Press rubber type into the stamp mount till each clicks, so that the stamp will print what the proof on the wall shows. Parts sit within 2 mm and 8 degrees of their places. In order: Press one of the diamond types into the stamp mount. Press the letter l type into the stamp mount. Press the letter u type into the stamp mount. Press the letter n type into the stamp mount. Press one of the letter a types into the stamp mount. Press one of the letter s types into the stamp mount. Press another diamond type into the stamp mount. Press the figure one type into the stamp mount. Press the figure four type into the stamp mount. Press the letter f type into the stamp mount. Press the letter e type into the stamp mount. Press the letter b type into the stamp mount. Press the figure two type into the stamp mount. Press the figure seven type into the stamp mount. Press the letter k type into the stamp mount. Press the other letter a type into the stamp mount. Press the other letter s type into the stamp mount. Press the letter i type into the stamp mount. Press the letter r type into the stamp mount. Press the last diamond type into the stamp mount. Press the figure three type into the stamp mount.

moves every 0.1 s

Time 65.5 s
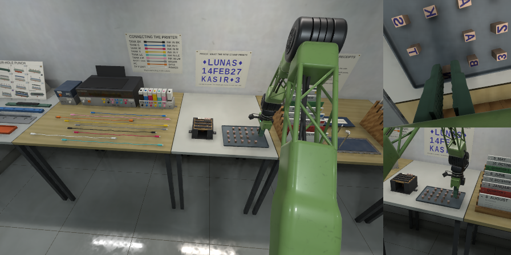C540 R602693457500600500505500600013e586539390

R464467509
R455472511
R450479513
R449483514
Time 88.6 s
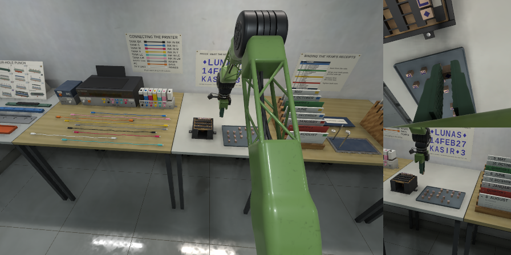C540 R544674479500600500505500600013e546535392

R446488501
R445492502
R445496502
R447503501
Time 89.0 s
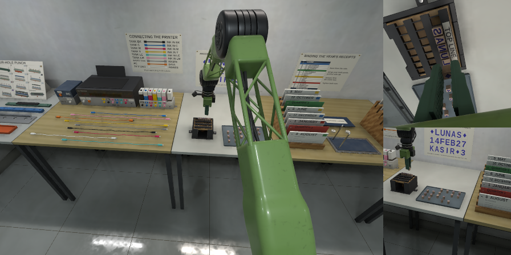C540 R518671479501600500506500600013e532534390

R452508501500501500500
R466512501
R481513501
R493508500500500501500
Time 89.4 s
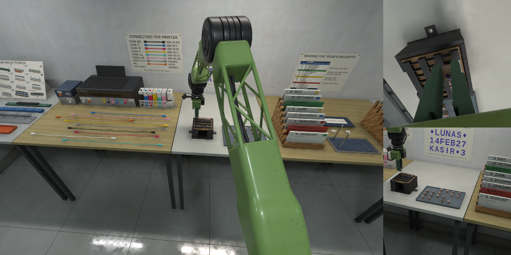C540 R505676479501600500507500600013e522538391

R498503500
hold
hold
R500505500
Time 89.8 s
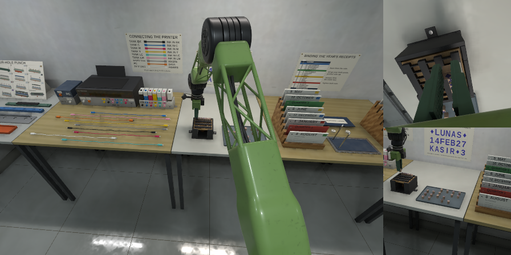C540 R505676479500600500507500600013e522539392

R500509500
R500512500
R500511500
R500511500
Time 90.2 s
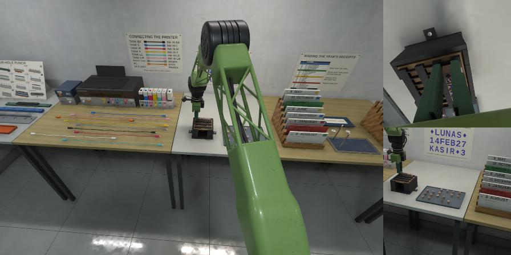C540 R505681479500600500507500600013e522541393

R500510500
R501506500
hold
R500501500
R500499500
hold
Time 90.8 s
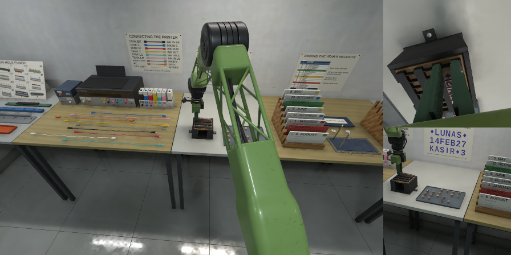C540 R505682479500600500507500600013e522542394

R501499500
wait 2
R501499500500500500510
R501499500500500500504
hold
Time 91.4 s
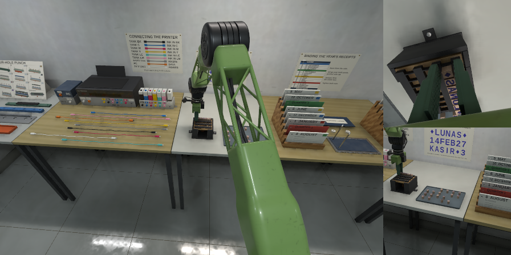C540 R505682479500600500507500600021e522542394

hold
R499495500
R499486500
R509478500
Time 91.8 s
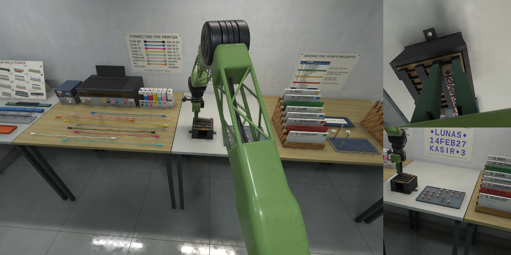C540 R505680479500600500507500600017e522541393

R525474499
R541479498
R550490498
R555503499500499500500
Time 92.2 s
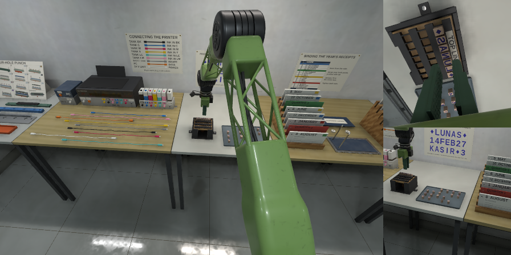C540 R517671479500600500507500600017e532534390

R556509499
R556511497
R555514498
R555516498
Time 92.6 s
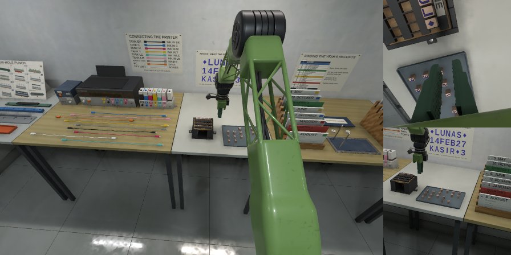C540 R544676478500600500506500600017e546535392

R554517498
R554519498
R553520498
R552520498500499499500
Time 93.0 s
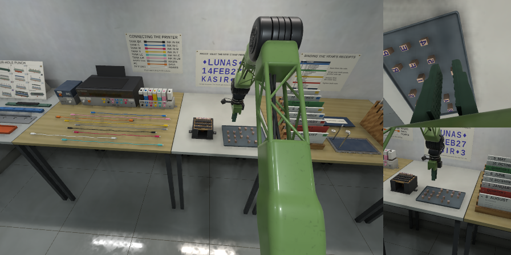C540 R567683477500600500506500600017e561540395

R550521498
R541521499
R528517499500500500500
R514511499
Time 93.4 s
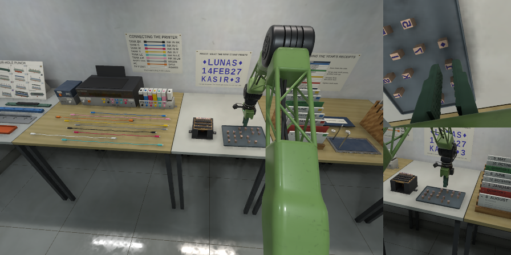C540 R584692477500600500505500600017e572546397

R506505500
hold
hold
hold
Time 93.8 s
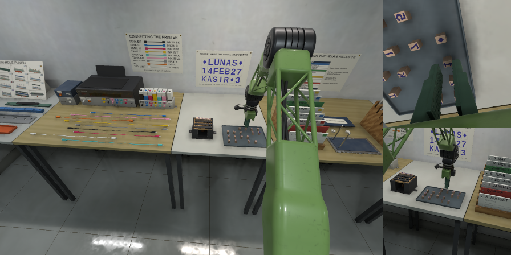C540 R585693477500600500505500600017e573547398

R499508500500500500508
R499517501
R499520501
R500515500
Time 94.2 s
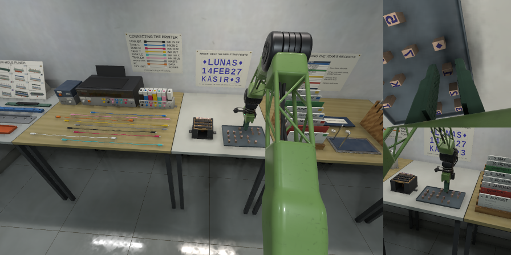C540 R585699477500600500505500600025e573550400

R500508500
hold
hold
hold
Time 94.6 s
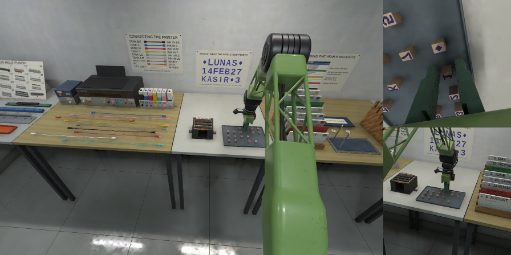C540 R585701477500600500505500600025e573551401

R500500500500500500475
hold
hold
hold
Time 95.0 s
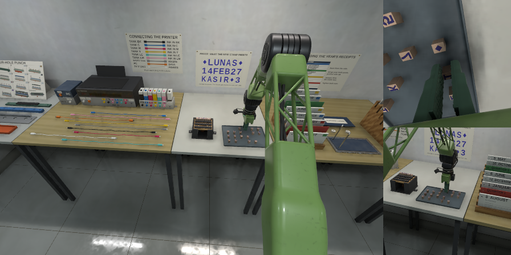C540 R585701477500600500505500600013e573551401

hold
hold
R500498500
R500492500
R498483500
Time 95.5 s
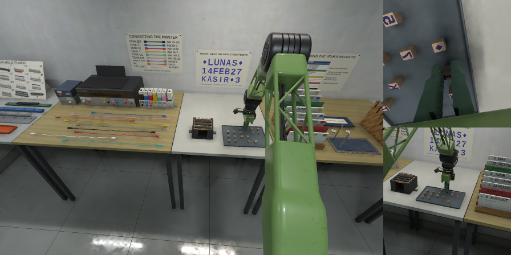C540 R585699477500600500505500600013e573550400

R486474498
R473468497
R462468496
R456473496500501500500
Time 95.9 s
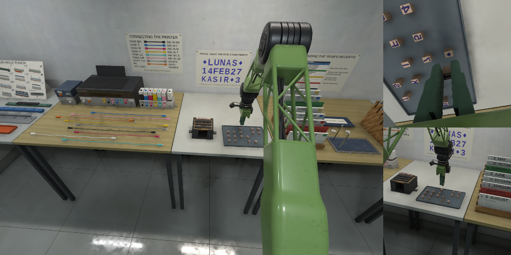C540 R575687476500600500505500600013e566541396

R452476496
R451478495
R451479495
R451482495
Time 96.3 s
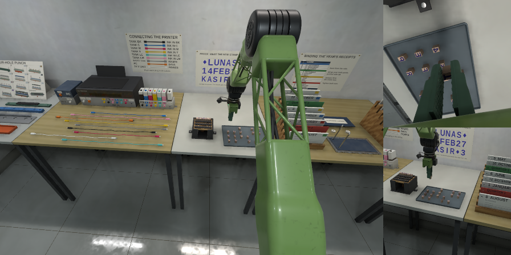C540 R555677474500600500506500600013e553534391

R450484495
R449487495
R450495496
R454501496499501500500
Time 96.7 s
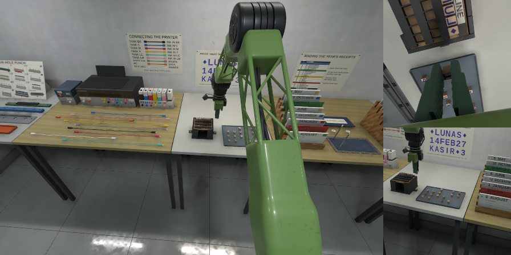C540 R533672472500600500506500600013e540530387

R469509497
R484512498
R496509500
R499503500
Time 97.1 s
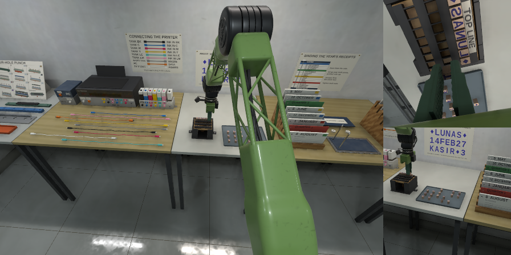C540 R525676471500600499507500600013e534532388

hold
hold
R500505500
R499510500
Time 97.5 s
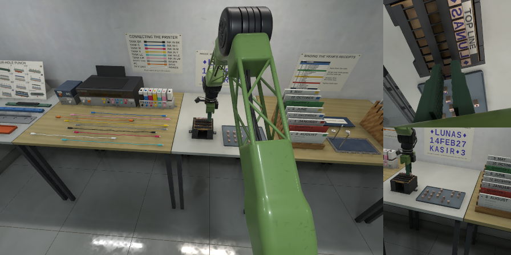C540 R524677471500600500507500600013e534533389

R499512500
R500511500
R500510500
R500510500
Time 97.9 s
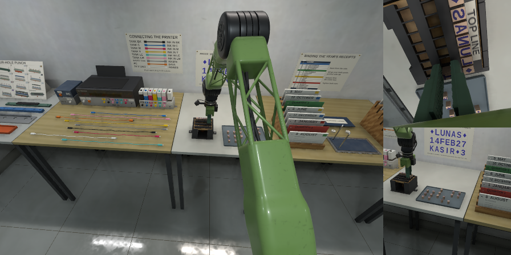C540 R524682471500600500507500600013e534535391

R500507499
hold
R501501500
R501499500500500500500
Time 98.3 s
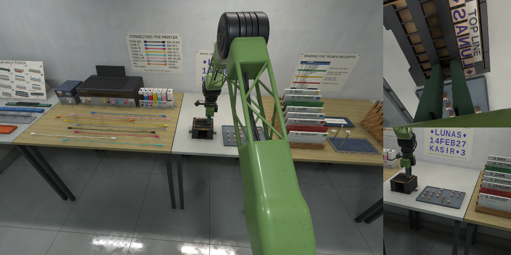C540 R524682471500600500507500600013e534536391

hold
hold
R500499500500500500510
R500499500500500500504
hold
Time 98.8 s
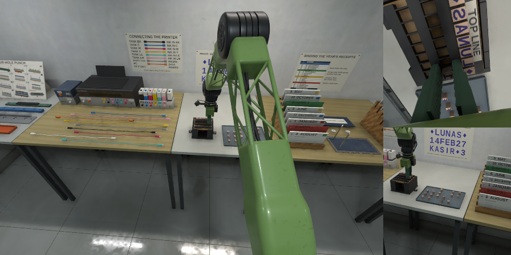C540 R524682471500600500507500600017e534536391

hold
R500496500
R500488500
R506478499
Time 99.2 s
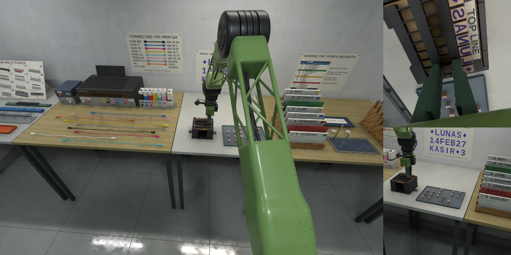C540 R524681471500600500507500600017e534534390

R515470499
R528477498
R539498497500499500500
R544518496
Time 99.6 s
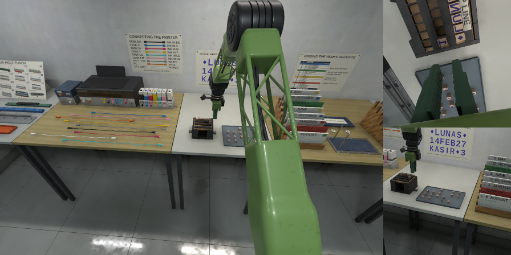C540 R533671470500600500506500600017e541529387

R543529497
R538533497
R532537497
R523533498500499500500
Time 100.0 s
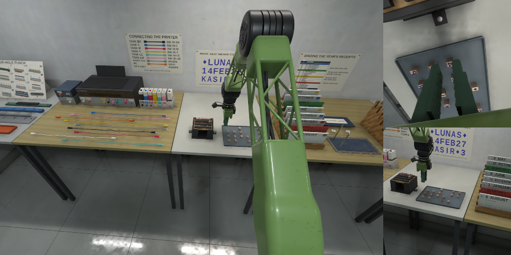C540 R551686469500600500506500600017e551536392

R513525499
R506515500
hold
hold
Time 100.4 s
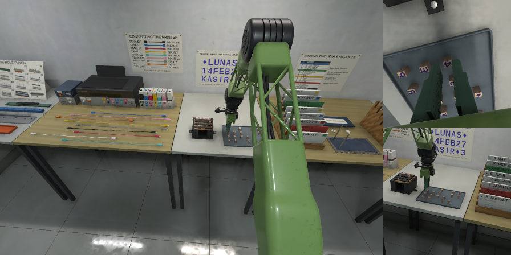C540 R555693469500600500505500600017e554540396

hold
R500509500500501500508
R500517500
R500520500
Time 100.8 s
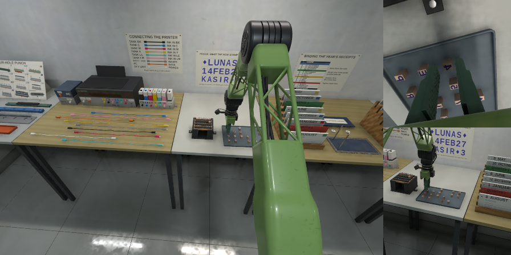C540 R555697469500600500506500600025e554543397

R500514500
R500508500
hold
hold
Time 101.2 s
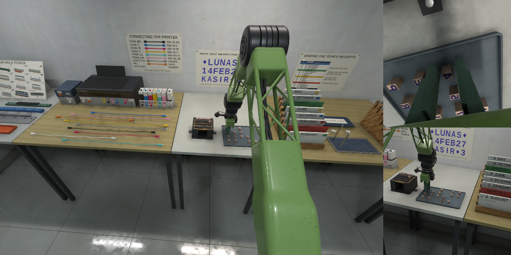C540 R555701469500600500506500600025e554545399

hold
R500500500500500500475
hold
hold
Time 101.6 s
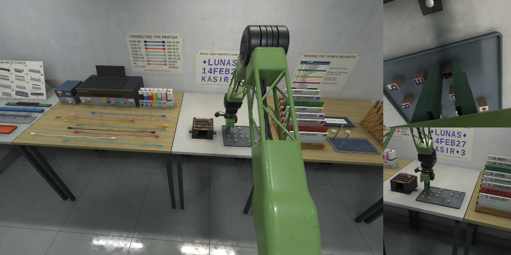C540 R555701469500600500506500600014e554545399

hold
hold
hold
R500498500
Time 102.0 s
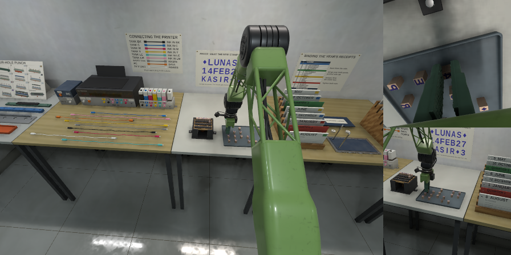C540 R555701469500600500506500600013e554545399

R500491500
R499480500
R496464500
R490452501
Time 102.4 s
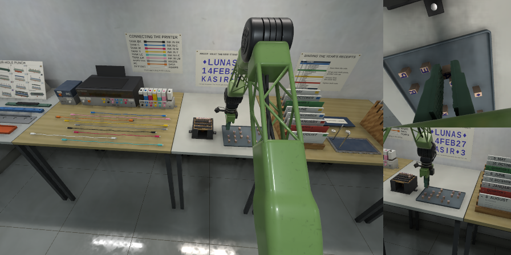C540 R554689469500600500506500600013e553540395

R480449501
R470455503
R458465504
R451476504
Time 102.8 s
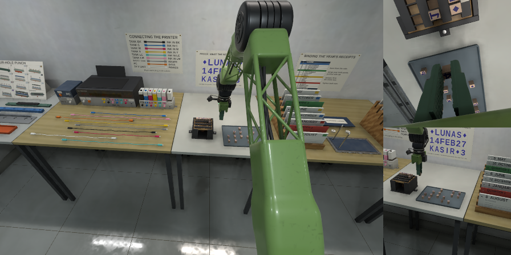C540 R539672470500600500506500600013e545529387

R448492504500501500500
R451505504
R466514503
R482515501
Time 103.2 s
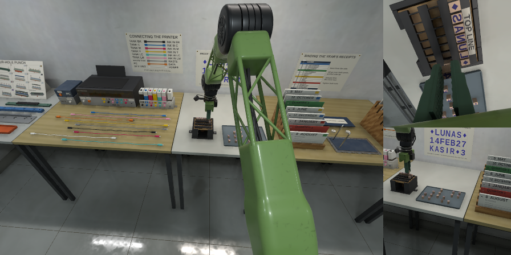C540 R523673471500600500507500600013e534531387

R494510500
hold
hold
hold
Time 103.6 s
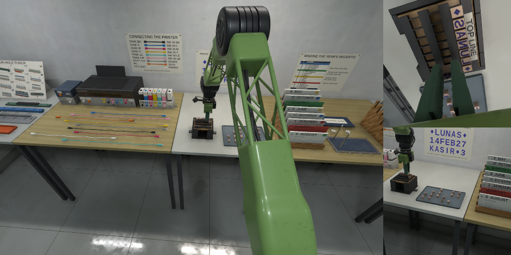C540 R521676471500600500507500600013e532532388

R500505500
R500510500
R499513501
R500512500
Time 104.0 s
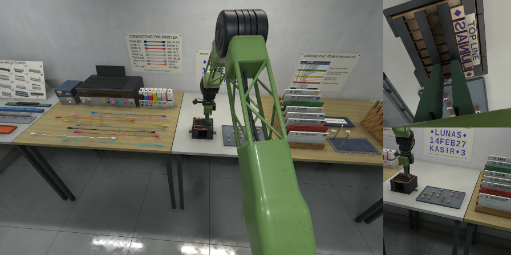C540 R521679471500600500507500600013e532534390

R500510500
R500509500
R500506500
hold
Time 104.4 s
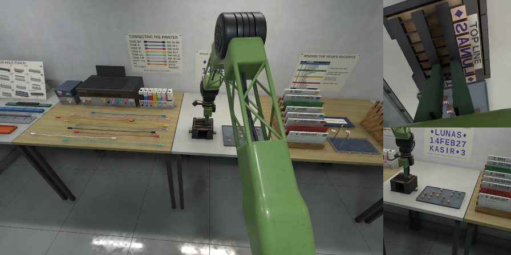C540 R521682471500600500506500600013e532536391

R500502500
R500500500
R500499500
hold
hold
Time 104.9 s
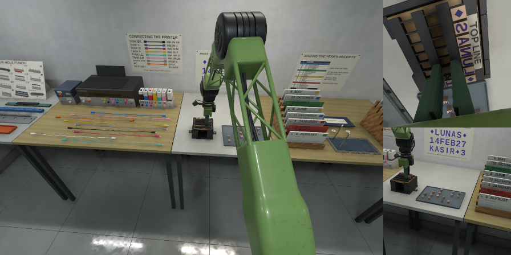C540 R521682471500600500506500600013e532536391

R500500500500500500510
R500500500500500500504
hold
hold
R500496500
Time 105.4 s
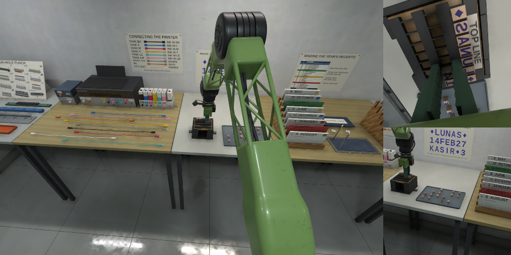C540 R521682471500600500506500600017e532536391

R500488500
R505478498
R513470496
R526475492
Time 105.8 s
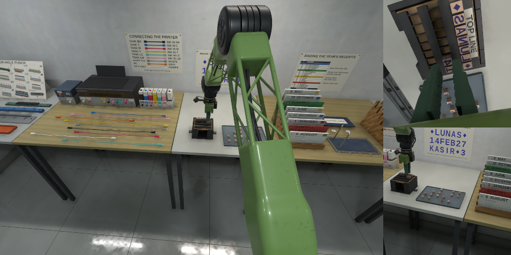C540 R524674470500600500506500600017e534531387

R538494488
R546512486
R546520486
R545523486500499500500
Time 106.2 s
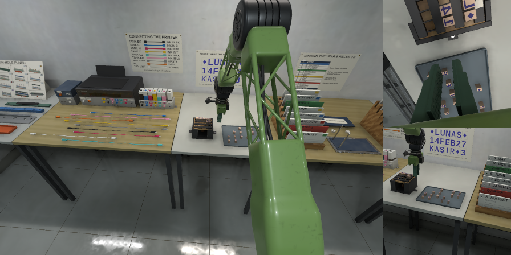C540 R541676465500600500507500600017e545528386

R544526487
R541528487
R538528488
R531526490500499499500
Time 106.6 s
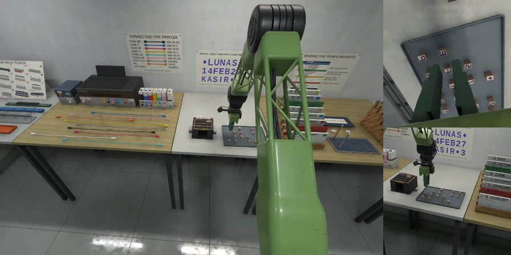C540 R559687460499600500506500600017e556532389

R520520494
R509512497
hold
hold
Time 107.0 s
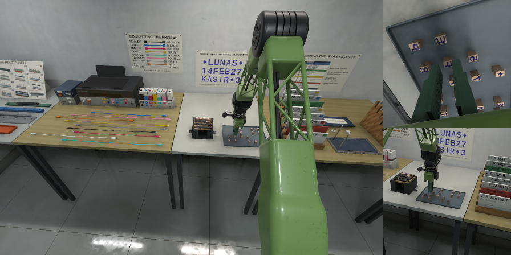C540 R564693458500600500505500600017e560535391

hold
R500509501500500500508
R500517501
R500520500
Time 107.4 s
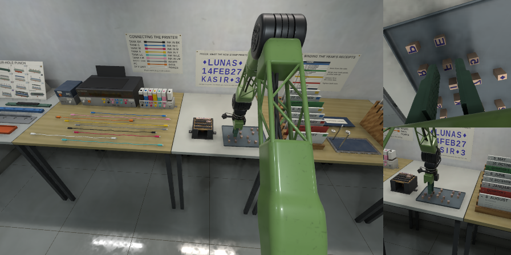C540 R564697458500600500505500600025e560538393

R499514499
R499507500
R500503500
hold
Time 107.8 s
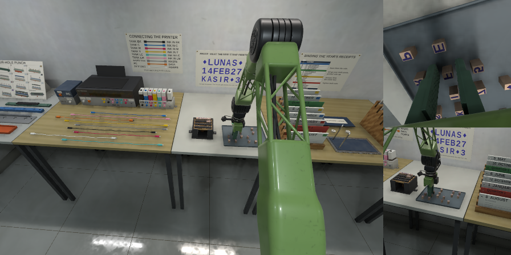C540 R564700458500600500505500600025e560540395

hold
R500500500500500500475
hold
hold
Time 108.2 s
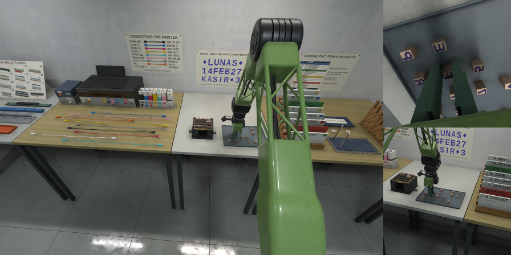C540 R564700458500600500505500600016e560540395

hold
hold
hold
R500499501
R500491501
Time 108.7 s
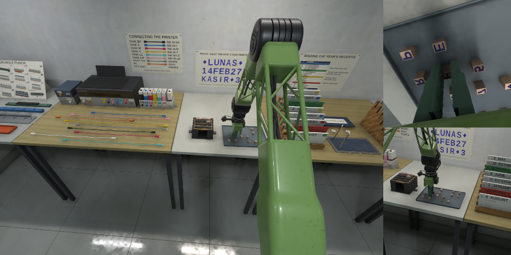C540 R564700458500600500505500600013e560540395

R499481500
R493467501
R485457504
R473457508
